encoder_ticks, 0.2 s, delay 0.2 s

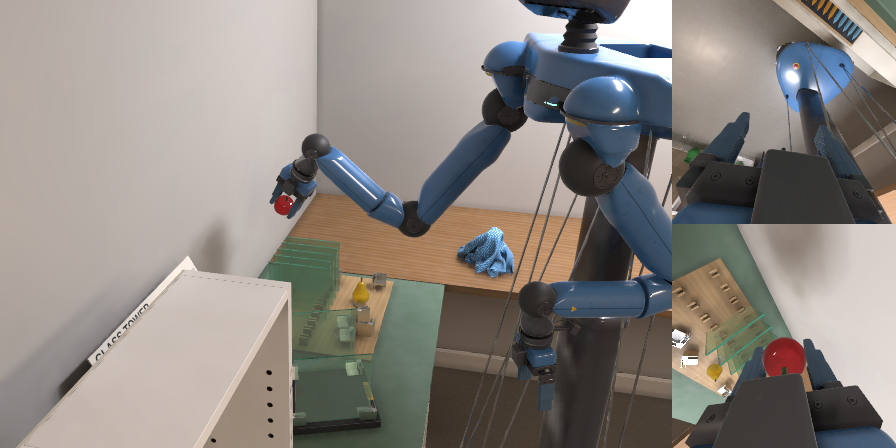R joints 13 28 103 -16 -104 -74, 617 -400 369, 37 -36 -86, 70 -49 51, 54. L joints 1 -50 143 0 -100 0, 118 216 177, -12 0 -99, 0 -100 0, 94. Torso joints 845. Base. Camera 708 1297 1060, -13 -91 -40, -99 13 2
2193,2369,3225,1862,865,1203,54,2056,1477,3679,2048,911,2043,94,845,0,0,2048

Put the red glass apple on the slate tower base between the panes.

2069,2350,3245,1864,853,1291,44,2059,1476,3679,2048,913,2040,94,845,0,0,2048
